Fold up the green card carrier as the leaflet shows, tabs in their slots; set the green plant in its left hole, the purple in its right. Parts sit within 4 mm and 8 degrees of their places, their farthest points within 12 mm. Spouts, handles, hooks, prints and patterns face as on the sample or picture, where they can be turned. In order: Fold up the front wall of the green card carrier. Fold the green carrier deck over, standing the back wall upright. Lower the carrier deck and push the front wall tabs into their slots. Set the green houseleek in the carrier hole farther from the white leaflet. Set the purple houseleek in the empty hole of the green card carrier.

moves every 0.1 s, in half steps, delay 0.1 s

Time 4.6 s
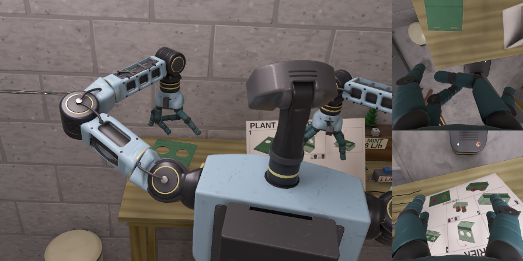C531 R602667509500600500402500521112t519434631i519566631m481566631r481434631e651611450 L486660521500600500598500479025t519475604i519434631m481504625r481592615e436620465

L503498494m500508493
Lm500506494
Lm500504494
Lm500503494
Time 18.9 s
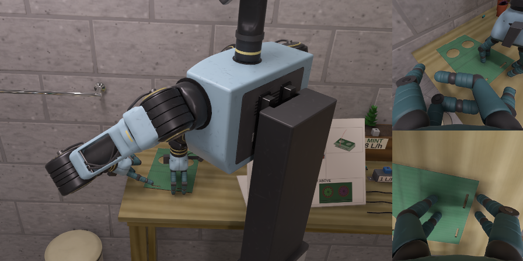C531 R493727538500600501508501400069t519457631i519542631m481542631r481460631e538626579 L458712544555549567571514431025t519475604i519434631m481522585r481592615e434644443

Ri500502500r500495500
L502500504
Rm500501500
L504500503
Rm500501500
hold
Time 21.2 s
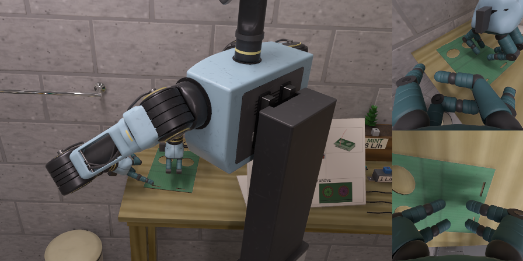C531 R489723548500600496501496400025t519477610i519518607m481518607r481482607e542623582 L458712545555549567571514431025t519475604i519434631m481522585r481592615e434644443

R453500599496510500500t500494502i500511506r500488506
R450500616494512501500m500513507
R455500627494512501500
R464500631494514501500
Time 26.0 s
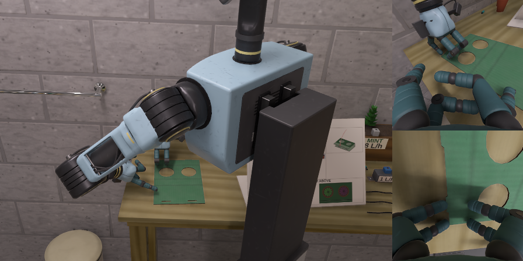C531 R476733573501599487507487401029t519478608i519523609m481523609r481478609e538633575 L461720545556549567571514431025t519475604i519434631m481522585r481592615e439649446

Rr500497501 L501532506
Rt500498502r500497502 L500528509
L500530509r500498502
Rt500498502r500497502 L500532509
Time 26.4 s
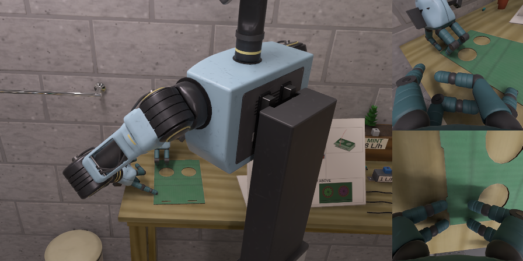C531 R476733574501599487506486401029t519478609i519523609m481523609r481478609e538633575 L461724546556549567571512431025t519475604i519434631m481522585r481594613e442652450

hold
Lr500495505
Rt500497501 Lr500493507
L503516496r500491509
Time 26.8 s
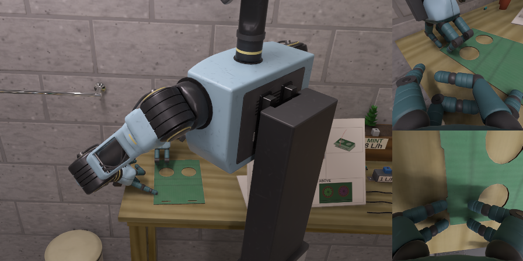C531 R476733574501599487506487401029t519478609i519523609m481523609r481477609e538633575 L461726548558550564572506431025t519475604i519434631m481522585r481599608e443652454

Lr500488512
Lr500486513
hold
Rr500497501
Lr500486513
Rt500498502
R504504498 L503518501r500486513
R504504494 L500524504
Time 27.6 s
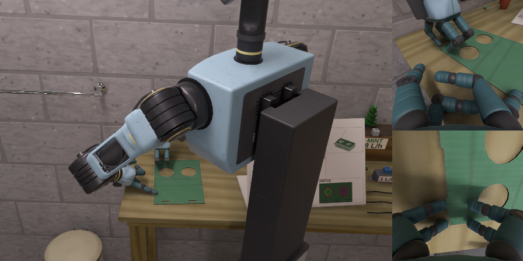C531 R476733574501599487506487401030t519477609i519523609m481523609r481476609e538633574 L461726548558551564572505431025t519475604i519434631m481522585r481599609e443652454

R504504489 L499526507
R504504485 L498526505r500486513
R502504486498498501500r500500501
Rt500502499i500497499m500497499r500504499
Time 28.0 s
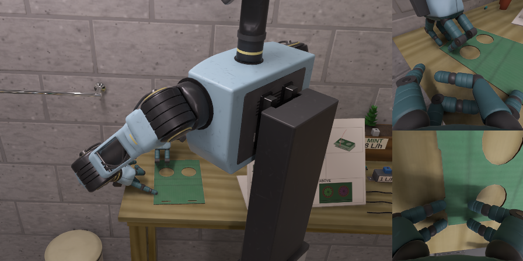C531 R477732573501599487506487401031t519475610i519523609m481523609r481475609e538633575 L461727549559551563572503430025t519475604i519434631m481522585r481600607e444652457

R501506493t500505497i500494498m500494497r500507497
Rt500506497i500494497m500494497r500507496
Rt500502500i500503501m500503501r500499500
R496500500500500500500t500502500 L496502500500500500500
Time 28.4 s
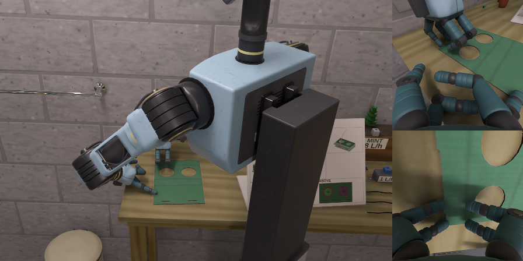C531 R477732572500599487508487401027t519475609i519518607m481518607r481478609e538633575 L461727549559552561570504429025t519475604i519434631m481522585r481600607e444651457

hold
Rt500503500m500502501
R499500498
hold
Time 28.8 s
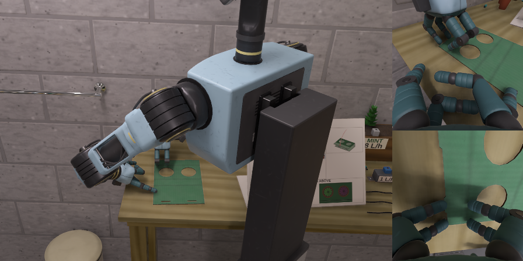C531 R476733573501599487508487401029t519478608i519523609m481523609r481477609e538633575 L460728549561554559571498429025t519475604i519434631m481522585r481594613e443651458

Rt500500501 L503498496
L503494496511500508500
R500502500499502498500 L503490496513500509500r500492507
R499502503 L504486494514500511500
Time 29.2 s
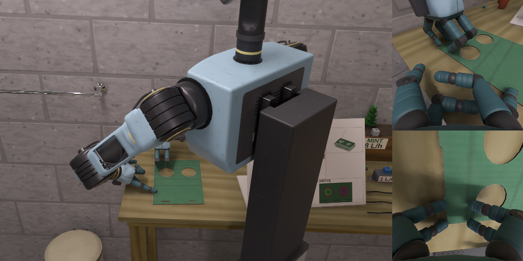C531 R476732572500599487508487401030t519477609i519523609m481523609r481477609e538633575 L461727549560553560570502429025t519475604i519434631m481522585r481594613e443651457

R499502503 L504482494518500514500
R499502503 L504480494521498516500
L504482494525498519500
Rt500499501 L502486495526498521500
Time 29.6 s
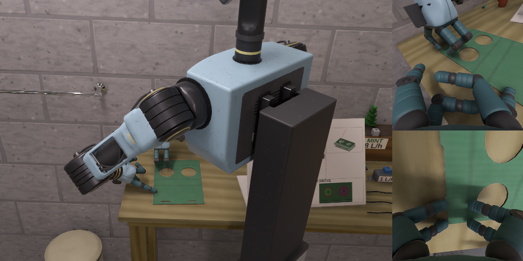C531 R476732573501599487507487401029t519478609i519523609m481523609r481477609e537633574 L461724548557551564570512429025t519475604i519434631m481522585r481592615e441651451

L502494499523498520500
L499506503
Rt500499500 L497518508
L495524509
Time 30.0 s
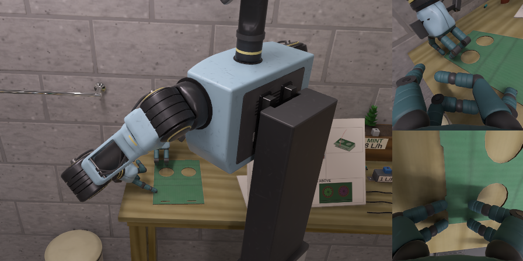C531 R476732573501599487507487401029t519478609i519523609m481523609r481477609e537633574 L461721548552549570569524432025t519475604i519434631m481522585r481594613e441651446

R501502502t500499500 L495528509
L496530506
L497528504
hold
